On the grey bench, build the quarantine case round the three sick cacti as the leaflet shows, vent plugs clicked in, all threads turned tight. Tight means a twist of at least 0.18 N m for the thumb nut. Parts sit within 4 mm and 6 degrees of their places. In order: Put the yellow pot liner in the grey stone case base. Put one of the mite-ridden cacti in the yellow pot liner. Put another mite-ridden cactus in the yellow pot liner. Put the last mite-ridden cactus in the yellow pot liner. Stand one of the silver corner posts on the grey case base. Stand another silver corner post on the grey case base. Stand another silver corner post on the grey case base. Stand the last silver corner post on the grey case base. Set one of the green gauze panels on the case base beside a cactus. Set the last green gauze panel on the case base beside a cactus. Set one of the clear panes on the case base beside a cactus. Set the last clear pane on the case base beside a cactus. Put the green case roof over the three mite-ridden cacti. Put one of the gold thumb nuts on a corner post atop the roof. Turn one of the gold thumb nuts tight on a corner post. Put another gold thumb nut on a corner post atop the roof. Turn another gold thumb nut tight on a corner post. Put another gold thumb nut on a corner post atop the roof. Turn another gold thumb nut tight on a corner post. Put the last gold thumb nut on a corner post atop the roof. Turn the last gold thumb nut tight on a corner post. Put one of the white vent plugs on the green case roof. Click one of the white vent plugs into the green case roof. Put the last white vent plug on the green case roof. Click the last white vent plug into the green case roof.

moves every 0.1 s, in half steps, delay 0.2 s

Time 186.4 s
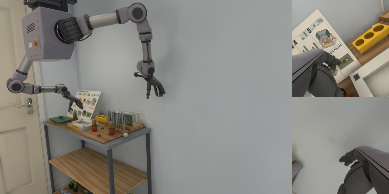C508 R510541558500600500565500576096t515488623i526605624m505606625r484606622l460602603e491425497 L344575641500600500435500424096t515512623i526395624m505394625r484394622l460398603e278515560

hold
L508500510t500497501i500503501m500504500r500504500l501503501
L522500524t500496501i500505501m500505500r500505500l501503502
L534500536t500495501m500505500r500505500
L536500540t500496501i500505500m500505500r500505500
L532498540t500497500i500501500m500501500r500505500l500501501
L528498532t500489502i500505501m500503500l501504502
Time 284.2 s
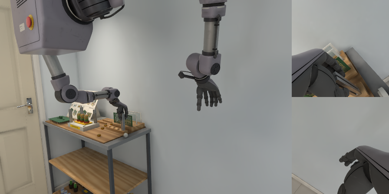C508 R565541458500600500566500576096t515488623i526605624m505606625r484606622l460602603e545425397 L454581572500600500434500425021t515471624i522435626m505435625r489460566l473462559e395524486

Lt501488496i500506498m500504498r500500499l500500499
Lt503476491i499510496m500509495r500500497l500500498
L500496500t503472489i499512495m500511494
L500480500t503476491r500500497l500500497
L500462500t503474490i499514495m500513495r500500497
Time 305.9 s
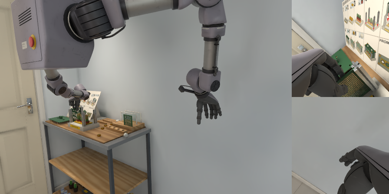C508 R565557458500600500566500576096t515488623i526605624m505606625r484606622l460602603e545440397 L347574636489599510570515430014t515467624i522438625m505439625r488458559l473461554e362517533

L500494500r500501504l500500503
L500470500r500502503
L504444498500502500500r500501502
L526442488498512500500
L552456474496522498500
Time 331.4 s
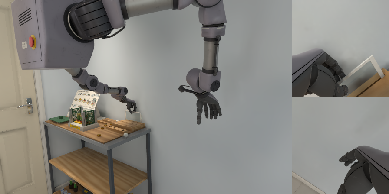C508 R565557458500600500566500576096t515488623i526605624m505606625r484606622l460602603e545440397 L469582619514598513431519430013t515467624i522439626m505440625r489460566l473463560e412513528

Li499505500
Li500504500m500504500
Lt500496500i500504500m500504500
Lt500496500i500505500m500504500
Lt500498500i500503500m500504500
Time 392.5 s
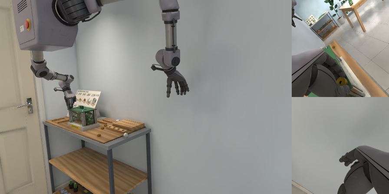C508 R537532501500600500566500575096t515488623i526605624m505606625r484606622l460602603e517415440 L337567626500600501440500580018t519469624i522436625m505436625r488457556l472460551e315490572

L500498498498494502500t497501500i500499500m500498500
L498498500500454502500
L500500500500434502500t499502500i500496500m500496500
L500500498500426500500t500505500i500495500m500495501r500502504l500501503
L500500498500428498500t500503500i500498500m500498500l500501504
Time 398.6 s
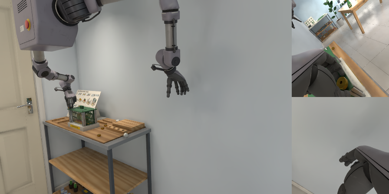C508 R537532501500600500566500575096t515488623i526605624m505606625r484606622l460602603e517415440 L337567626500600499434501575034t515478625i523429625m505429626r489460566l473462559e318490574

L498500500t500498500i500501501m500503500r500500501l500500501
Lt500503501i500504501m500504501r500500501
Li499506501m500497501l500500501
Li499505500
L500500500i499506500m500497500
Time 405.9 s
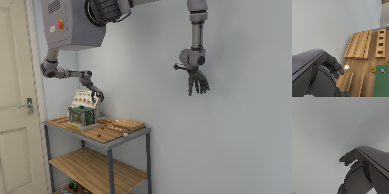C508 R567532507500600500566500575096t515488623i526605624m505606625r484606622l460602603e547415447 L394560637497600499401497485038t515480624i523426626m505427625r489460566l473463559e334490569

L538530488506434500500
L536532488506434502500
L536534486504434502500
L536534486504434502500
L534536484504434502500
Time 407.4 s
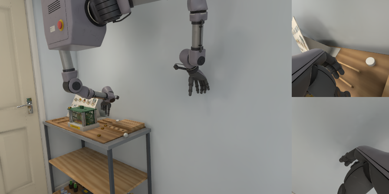C508 R567532507500600500566500575096t515488623i526605624m505606625r484606622l460602603e547415447 L417586624494600500539502408038t515480624i523426626m505427625r489460566l473463559e385517534

L492532466504438502500
L494524472504450502500
L494518478502462500500
L496510488500478500500
L498504496
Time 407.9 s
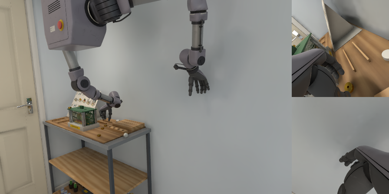C508 R567532507500600500566500575096t515488623i526605624m505606625r484606622l460602603e547415447 L415594615493600500580506440038t515480624i523426626m505427625r489460566l473463559e396515537

hold
hold
L494516504
L488532508
L486536508
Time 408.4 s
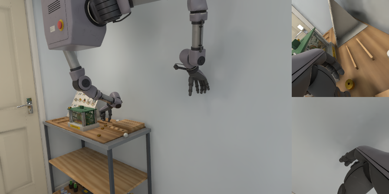C508 R567532507500600500566500575096t515488623i526605624m505606625r484606622l460602603e547415447 L415595614493600500584505445038t515480624i523426626m505427625r489460566l473463559e398515538

L490532506
L496530504
L498526502
L500516500
hold
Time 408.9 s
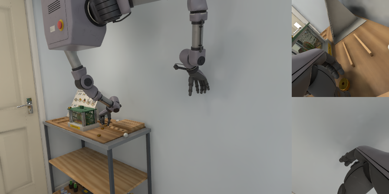C508 R567532507500600500566500575096t515488623i526605624m505606625r484606622l460602603e547415447 L413604616493600500583506445038t515480624i523426626m505427625r489460566l473463559e400513544

hold
Lt500499500i500502500m500501500
Lt500495500i499506500m500505500
Lt500492500i499509500m500508500
Lt500490500i499506500m500505500
Lt500497500i499506500m500505500
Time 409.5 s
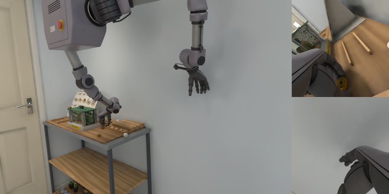C508 R567532507500600500566500575096t515488623i526605624m505606625r484606622l460602603e547415447 L413605616493600500583505445033t515477624i523430626m505430625r489460566l473463559e401513545

Lt500497500m500504500
Lt500495499i500505499m500503499
Lt502482495i499509497m500507497r500499498l500499498
L500498500t503471489i499514495m500511495r500500497l500500497
L500480500t503475491i499512496m500510496
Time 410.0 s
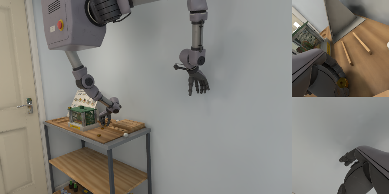C508 R567532507500600500566500575096t515488623i526605624m505606625r484606622l460602603e547415447 L413605616493600500583505445021t515472624i522436626m505436625r489460566l473463559e401513545

L500460500i499513496m500511496r500500497l500500498
L500452500t502479493r500500497l500500498
L500458500t502481493i499512496m500510496l500500498
L500474500t502482495i499511497m500509497r500500497l500500498
Lt502484495i499510497m500508497l500499498
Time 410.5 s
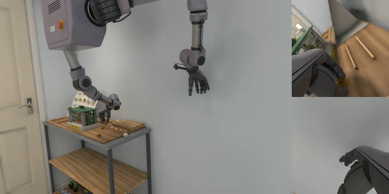C508 R567532507500600500566500575096t515488623i526605624m505606625r484606622l460602603e547415447 L413597615493600500583505445019t515470624i522436626m505436625r489460561l473462555e398514541

Lt501485495i499509497m500507497r500499497l500499498
Lt501486496m500506498l500499498
L504498504t501488497i499508498r500499498
L518486522500496500500t502487496r500499499l500499499
L530470542500492500500t502486496r500499499l500499499
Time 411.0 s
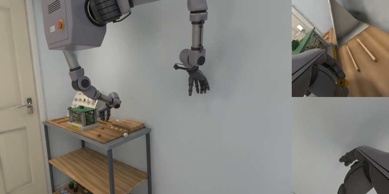C508 R567532507500600500566500575096t515488623i526605624m505606625r484606622l460602603e547415447 L413595615493600499583505445019t515471624i522437625m505436625r488459557l473461552e396515539

L524450560500490498500r500498499
L504438566500488498500
L470436562500486500500t501487497m500505498l500499500
L442436556500486500500
L424440546498486500500
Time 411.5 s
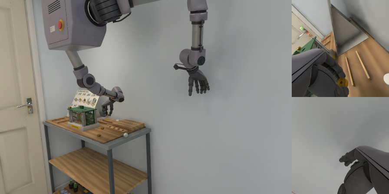C508 R567532507500600500566500575096t515488623i526605624m505606625r484606622l460602603e547415447 L416584628494600499588505452019t515471624i522437626m505436625r488457556l472460551e401511549

L420442543498486500500t501488497i499507498
L422442541500488500500
L420444537500488500500t501489497m500504498
L414448533500488500500i500506498
L410454531500486500500t501490497m500504499
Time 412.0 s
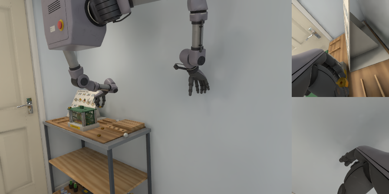C508 R567532507500600500566500575096t515488623i526605624m505606625r484606622l460602603e547415447 L396568640495600498593504463020t515471624i522437626m505436625r488457556l472460551e389511558

L404466521498486500500t501489497
L400474511498488500500t501487497i499507498m500505499
L398484501500488500500t501486496i499508498m500506498
L406494495500488500500
L422500493500490500500t501488497
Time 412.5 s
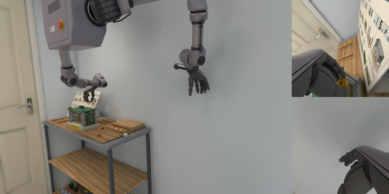C508 R567532508500600500566500575096t515488623i526605624m505606625r484606622l460602603e547415447 L371558646496600497597503475020t515471624i522436626m505436625r488457556l472460551e369507565

L438500494500494500500
L466500496
Lt501489497i500507498m500505498
Lt501490497i500506498m500504498
hold
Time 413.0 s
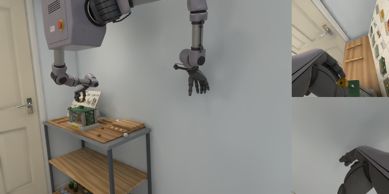C508 R567532507500600500566500575096t515488623i526605624m505606625r484606622l460602603e547415447 L355558645496600497598503480020t515471624i522437626m505436625r488457556l472460551e352503565

L500502500
L500510504t501488497m500505498
L500518506t502485496i499508498m500506498
L498522508t502484496
L498522508
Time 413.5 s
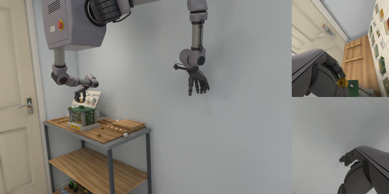C508 R567532507500600500566500575096t515488623i526605624m505606625r484606622l460602603e547415447 L355560645496600497598503480020t515471624i522437625m505436625r488457556l472460551e353503565

L500518506i499509497
L500516502t501487496
L500516500t501488497i499508498
L500514500t501489497m500505498
L500508500i500507498
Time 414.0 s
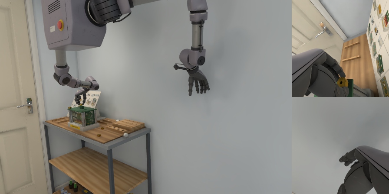C508 R567532507500600500566500575096t515488623i526605624m505606625r484606622l460602603e547415447 L355565647496600497598503480019t515470624i522437626m505436625r488457556l472460551e357504566

Lt501489497
L500502500
Lt501489497i500506498m500504499
L500502500500506498500
L500502500502542494500t501487496m500505498
L498500500506582492500i499507498
L498500496504602494500t501486496m500506498
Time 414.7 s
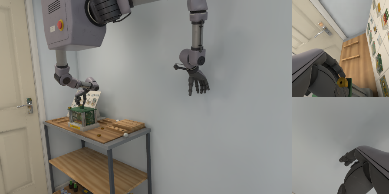C508 R567532508500600500566500575096t515488623i526605624m505606625r484606622l460602603e547415447 L355566647497600497598503479020t515471624i522437625m505436625r488457556l472460551e357504565

L500500498502606496500t501484495i499508497
L502500498500608498500t502483495i499509498m500506498
L500500498500606498500
L500500498500610498500
L500500496500606498500t501484495
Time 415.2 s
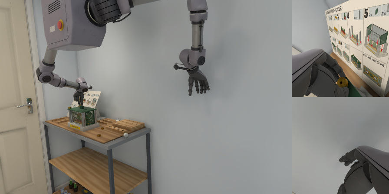C508 R567532507500600500566500575096t515488623i526605624m505606625r484606622l460602603e547415447 L355566647500600500549500413019t515471624i522437625m505437625r488457556l472460551e331497553

L500500498500592498500
L500500498500574498500t500486496i499508497m500505498
L500500498500566500500t500487496
L498502500500562500500i500507498
L498502500498558500500t501485496
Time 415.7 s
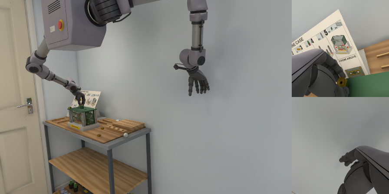C508 R567532507500600500566500575096t515488623i526605624m505606625r484606622l460602603e547415447 L355566646500600500465500406019t516471624i522437626m505437625r488457556l472460551e316481557

L498500500498556500500t501483495i499508498m500505499
L500500498498556500500t501482494i499509497m500506498
L500500498498566500500t501483495
L500500498498574500500
L500500500498580500500t500489497i500506498m500504499
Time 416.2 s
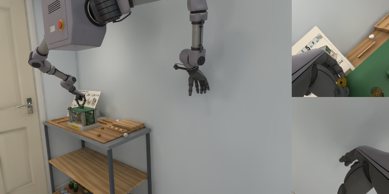C508 R567532508500600500566500575096t515488623i526605624m505606625r484606622l460602603e547415447 L355566646500600500422500437019t516471624i522437626m505437625r488457556l472460551e317473567

L498502500498586500500t500497500i500501500m500501500
L500502500498588500500t500501500i500499500m500499500
L502496496498548500500
L502490496498500500500i500499500m500499500
L494486498498454502500t500500499m500498500
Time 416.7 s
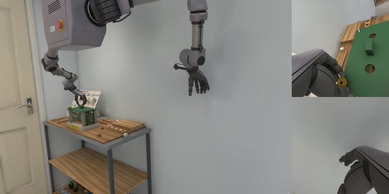C508 R567532508500600500566500575096t515488623i526605624m505606625r484606622l460602603e547415447 L354566647500600501400500505021t516472624i522435626m505436625r488457556l472460551e334481579

L498482500498420502500t500503500i500496500m500496500
L502486496498416500500t500505500i501494500m500495500r500502504l500501503
L506494496500430498500r500503506l500501504
L504498500502440500500t499502500i500497500m500497500r500503506l500501504
L500500500502444500500r500501506l500501504
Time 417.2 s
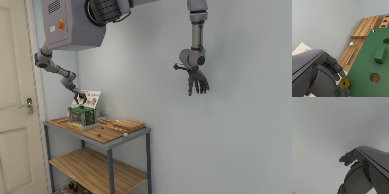C508 R567532507500600500566500575096t515488623i526605624m505606625r484606622l460602603e547415447 L354563646499600499406499465028t516475624i522432626m505432625r488457556l472460552e320472572

L500500500502446500500r500500505l500501504
L502500500500446498500l500501503
L504500500500448498500l500501502
L502502500502448500500
L500502500502444500500
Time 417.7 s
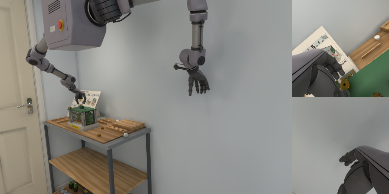C508 R567532507500600500566500575096t515488623i526605624m505606625r484606622l460602603e547415447 L355562646500600499436499423033t515477624i523429626m505429625r489460565l473462558e313470565

L500500502502430500500
L500500504502418500500
L502500504502404500500
L500500504500396502500
L500500502500388502500
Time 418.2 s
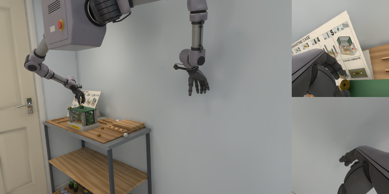C508 R567532507500600500566500575096t515488623i526605624m505606625r484606622l460602603e547415447 L355562646501600499489499401033t515477624i523429626m505429625r489460566l473462559e316481556

L500500502500388502500
L500506500500386502500
L502514500500388500500i500502500
L504520498498410502500t500497500i500505499m500503500
L502520498498438502500t500496501i499506500m500504501
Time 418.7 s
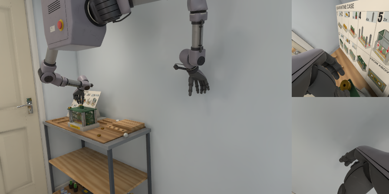C508 R567532507500600500566500575096t515488623i526605624m505606625r484606622l460602603e547415447 L355563647501600501577500437033t515477624i523429626m505429625r489460566l473462559e338500557

L500514498498468502500t500496500i500505500
Lt500496500i500504500m500505500
Lt500498500i500501500m500501500
Lt501490498i500505499m500505498r500500499l500500499
Lt502478493i499511497m500510496r500500497l500500497
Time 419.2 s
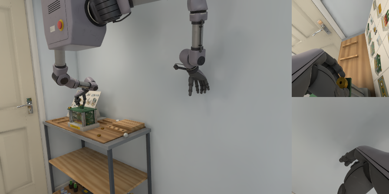C508 R567532507500600500566500575096t515488623i526605624m505606625r484606622l460602603e547415447 L355566647500600501598500481024t515473624i522435625m505433626r489460566l473462559e355504564

L500500500500530500500t503471489i499515495m500514494
L500498502500572500500t502475490i499513495r500500497
L498498500500598500500t502476491i499514495r500500497l500500498
L498498500500608498500t502478492i499512496m500512495l500500498
L500498500500606498500t502479493i499511497m500511496r500500497l500500498
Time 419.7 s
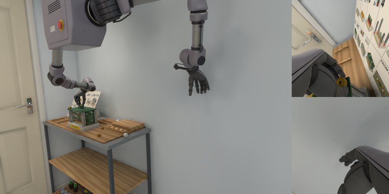C508 R568532507500600500566500575096t515488623i526605624m505606625r484606622l460602603e547415447 L355567647500600500586500449018t515469624i522437625m505435625r489460562l473462556e349504560

L500498500500606500500t502480493i499510497r500499497l500499498
L500498498500608498500t501481494m500510496l500499498
L500498498500608498500t501483495i499509498m500509497r500499497l500499498
L500498498500594498500t501484495r500499498l500499498
L500498500500580498500t500485495i499508497m500508497r500499498
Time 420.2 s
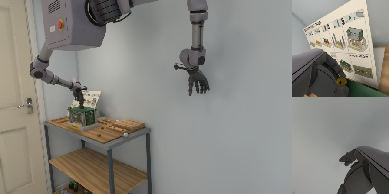C508 R567532507500600500566500575096t515488623i526605624m505606625r484606622l460602603e547415447 L355566646500600499508499400019t515470624i522437625m505435625r488459558l473461553e323491553

L498500500500568498500t500486496i499507498m500507498r500499499l500499499
L498500500500564500500t500487497m500506498
L498498500500560500500t500486496m500507497
L498500500500558500500
L498500500498556500500m500506498
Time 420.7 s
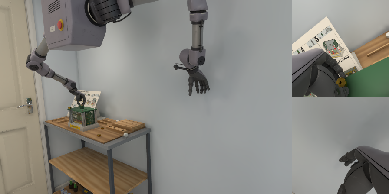C508 R567532507500600500566500575096t515488623i526605624m505606625r484606622l460602603e547415447 L355567646499600500443499418019t515470624i522437625m505435625r488457556l472460551e316478560

L498500500498562500500t500487496i500506498
L500500500498572498500
L500498500498580498500t500490497i500505498m500505498
L500500502500586498500t500496499i500502499m500502499
L500502502500590500500t500500501i500500501m500499500
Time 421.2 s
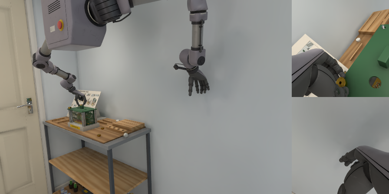C508 R567532507500600500566500575096t515488623i526605624m505606625r484606622l460602603e547415447 L355567646499600500407499462019t515470624i522437625m505435625r488457556l472460551e320475570

L502496500498562500500t500501500i500499500
L504488498496516500500m500499500
L498484500498466502500t499500499i500499499m500498500
L498482500500426502500t499501499i500497500m500497500
L502484498500414500500t500505500i501493500m500495500r500501502l500501502
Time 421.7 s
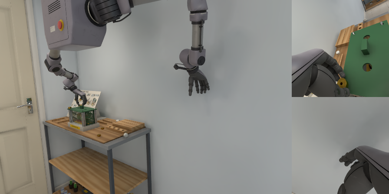C508 R567532507500600500566500575096t515488623i526605624m505606625r484606622l460602603e547415447 L355565646500600500400500506023t516473625i522435625m505434625r488457556l472460551e336481580

L506490496500426498500t500504500i501495500r500501505l500501504
L504496500500436498500r500501505l501502505
L500500500500442498500t500501500r500501505l500502505
L500500500502444498500r500501505l500501504
L502500500502446500500r500501505l500500503
